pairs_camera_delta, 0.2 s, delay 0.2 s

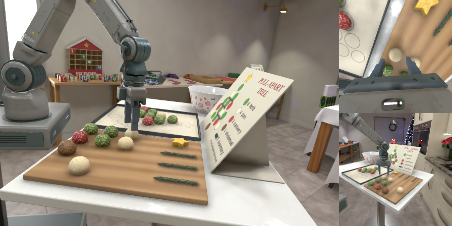R -122 31 690, -11 95 28, 45 30 -84, 60. Base. Camera 303, 10 -95 -28

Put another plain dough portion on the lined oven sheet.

position x=+0 y=+5 z=+1 rotation rx=-0.2 ry=+0.1 rz=+0.0 | base forward=+0 left=+0 turn_left=+0.0
